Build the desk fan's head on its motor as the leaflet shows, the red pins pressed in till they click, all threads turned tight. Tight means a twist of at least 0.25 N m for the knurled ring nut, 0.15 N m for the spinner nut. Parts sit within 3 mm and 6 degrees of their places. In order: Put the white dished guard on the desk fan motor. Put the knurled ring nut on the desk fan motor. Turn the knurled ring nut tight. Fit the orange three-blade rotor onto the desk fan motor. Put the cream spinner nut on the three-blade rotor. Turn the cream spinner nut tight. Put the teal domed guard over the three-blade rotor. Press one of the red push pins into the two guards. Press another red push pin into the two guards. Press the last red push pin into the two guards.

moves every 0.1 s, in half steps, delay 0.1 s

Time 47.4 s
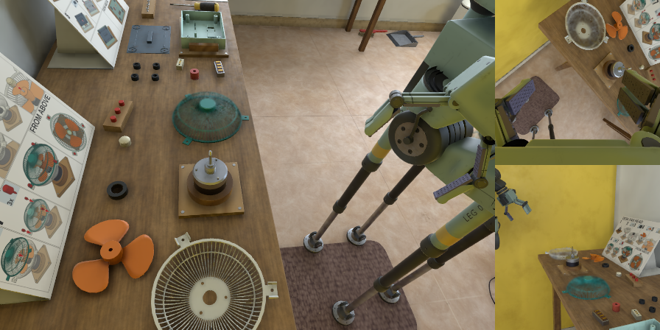C550 R560571314449585486424463554120e640580276

hold
B500499500
B499496500
B498492500
B497487500
B497483500
B496479500
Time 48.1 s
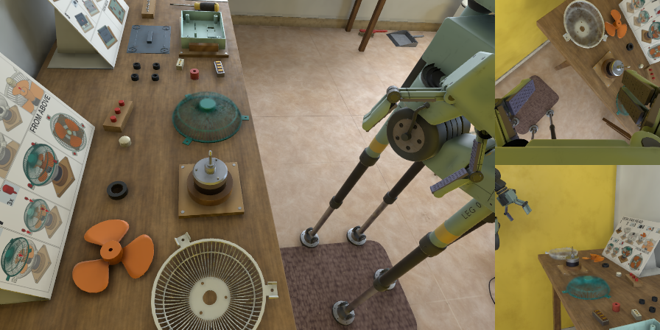C550 R560571317448585486424463554120e640580280

B495476500
B494473500
B494470500
B493467500
B493465500
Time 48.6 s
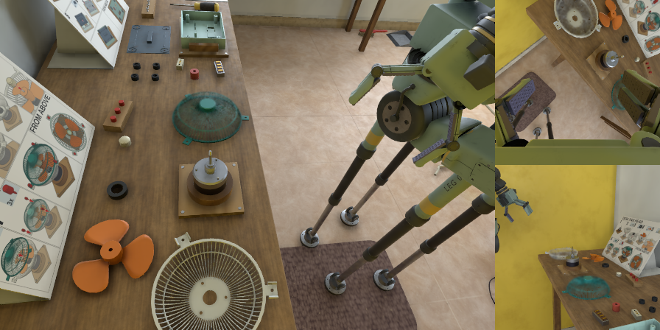C550 R558571331448585486424463554120e638580294

B493463500
B492460500
B491458499
B491457499
B491456500
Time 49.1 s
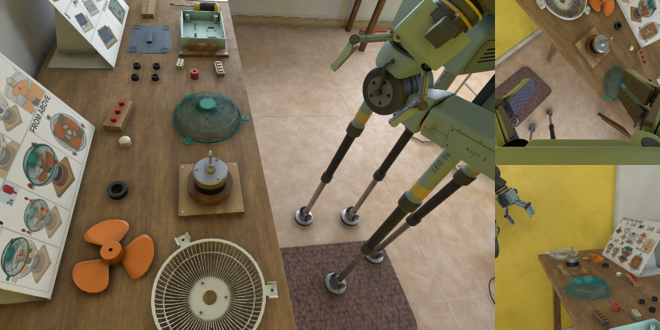C550 R554571355448585486424463554120e634580320

B491457500
B491456500
B491457500
B492459500
B492459500
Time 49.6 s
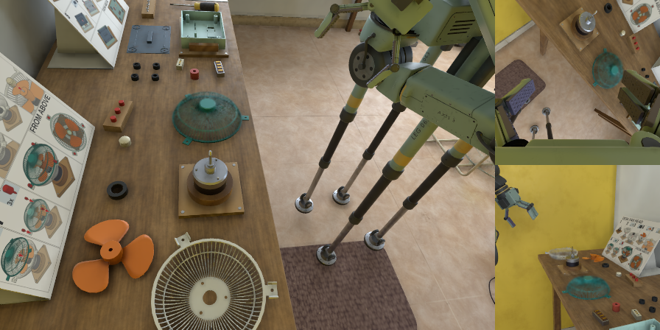C550 R551571379448585486424463554120e631580344

B492461500
B492462500
B493466500
B493468500
B494470500
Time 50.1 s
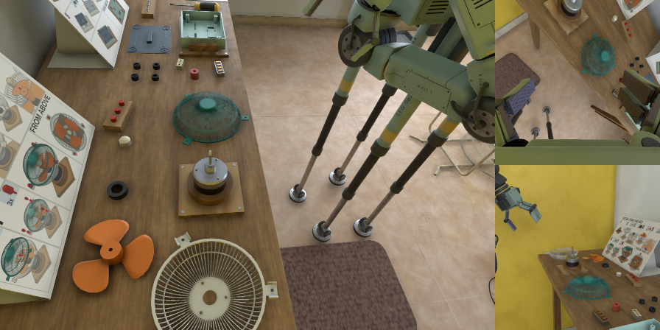C550 R549571398448585486424463554120e629580361

B495473499
B495477499
B496481500
B497485501
B498488500
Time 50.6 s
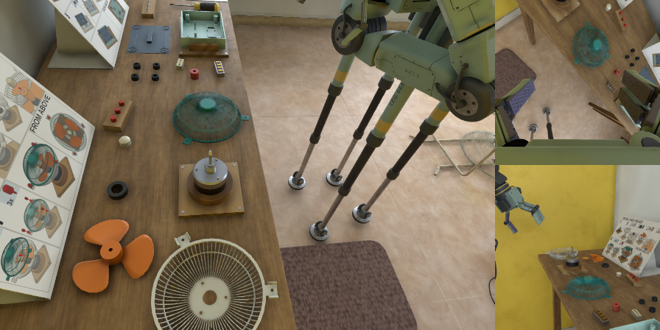C550 R547571413448585486424463554120e626580376

B498493500
B499497500
hold
hold
hold
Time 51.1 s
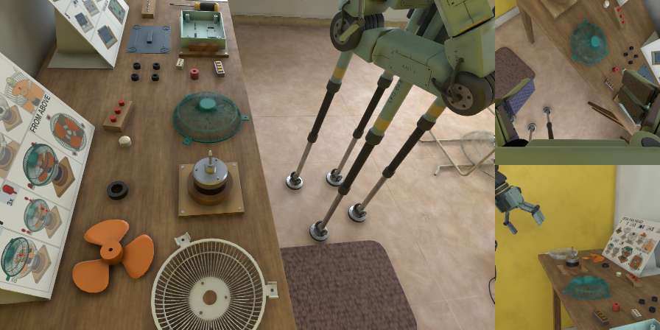C550 R546571416448585486424463554120e626580378

hold
R483502479496494500496e523484515
R466508456494488500489e544468532
R453518436490480499500e550454539
R444526423488476499483e525456527
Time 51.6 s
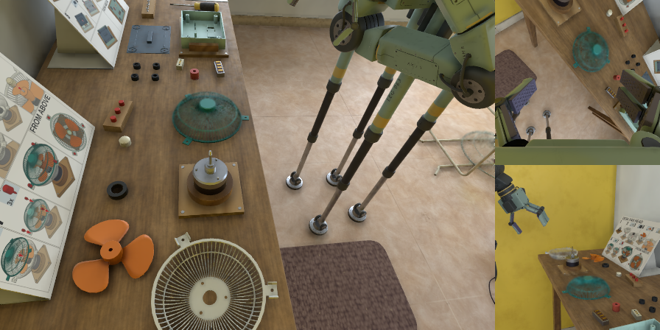C550 R541572410450584481421465550114e631577381

R442530419486472499500e494464506
R440532419484470499489e476462497
R440534417482468497500e464454496
R442534419482468495485e456450494
R440534421482468495500e444446493
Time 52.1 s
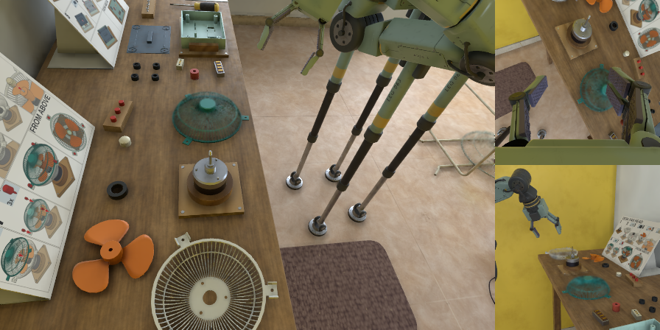C550 R525581387462582457408474530089e629565384

R444534423482468495485e429462486
R444534423482466495500e410488471
R444534425484466493485e400500467
R444534427484466493500
R444536425484466491485
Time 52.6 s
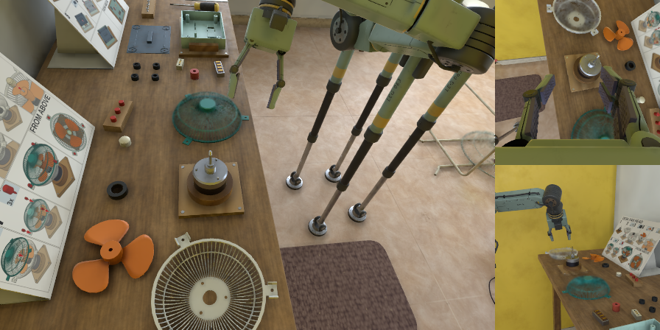C550 R509592364487575435401484501063e602556377

R446536427484468491500
R444536425485468491492
R444536425485468489500
R442538425485468489500
R442540425487468489500
